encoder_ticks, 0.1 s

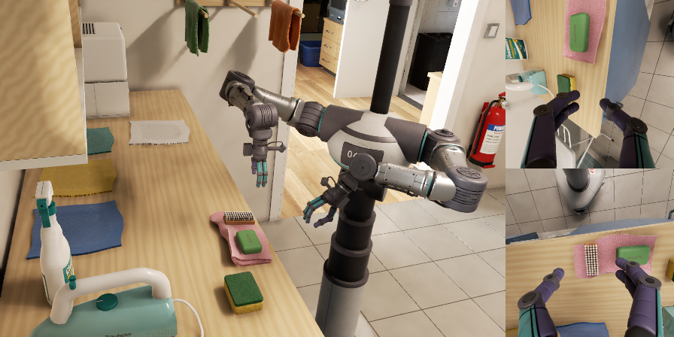R joints 134 60 58 117 -68 -88 9, 288 -226 150, 0 0 -100, 74 67 0, 56, tips 0 -34 96, 8 33 97, -8 33 97. L joints 93 24 94 106 71 64 -141, 375 -37 130, 41 -46 -79, -53 58 -61, 21, tips 0 17 96, 8 -16 97, -8 -16 97. Torso joints 332. Camera 1260 206 740, -80 -37 -47, -45 89 6
3573,2735,2712,3381,1271,1045,2146,56,0,-34,96,8,33,97,-8,33,97,3105,2316,3119,3250,2858,2771,449,21,0,17,96,8,-16,97,-8,-16,97,332

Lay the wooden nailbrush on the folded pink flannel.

done
